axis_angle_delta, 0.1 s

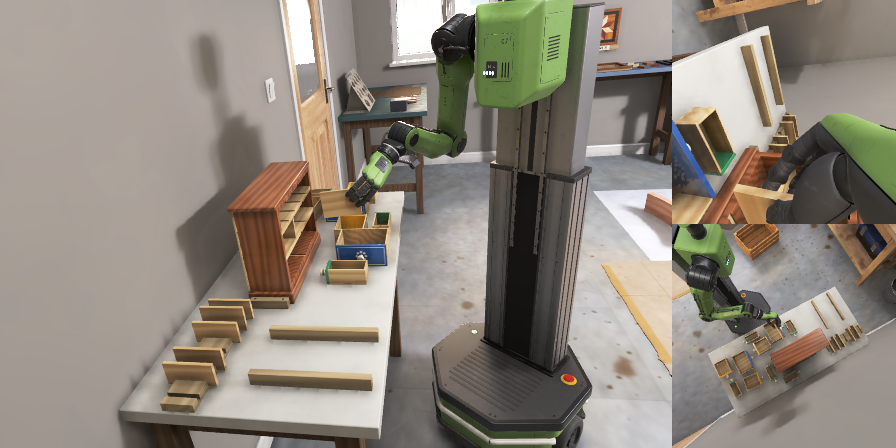R 415 -242 194, 48 -55 -69, 77 64 2, 2, tips 16 36 125, 28 52 125, 4 53 125, -12 54 122. Base. Camera 1159 638 663, -55 -72 -42, -76 64 -11

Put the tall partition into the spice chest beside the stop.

position: 3.0 0.2 -0.9; rotation: -0.14 -0.89 -0.44 0.5; gripper: 0.0; thumb: 0.5 3.6 -1.8; index: -0.9 -1.6 -0.8; middle: 0.0 -0.9 -0.5; ring: 0.1 -0.6 -0.3
base: 0.0 0.0 0.0
